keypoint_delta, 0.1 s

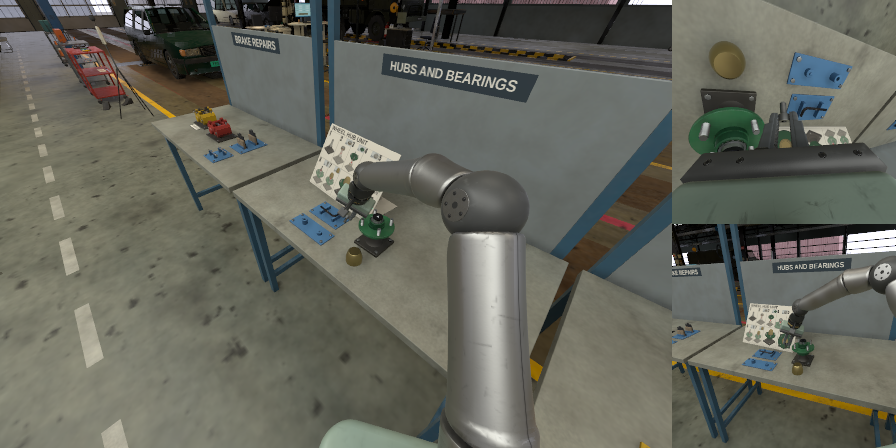R 43 548 663, -18 91 38, -85 -34 41, 15. Camera 699, 0 66 75, 100 0 0

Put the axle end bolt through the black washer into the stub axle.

R537488486513478544534492525
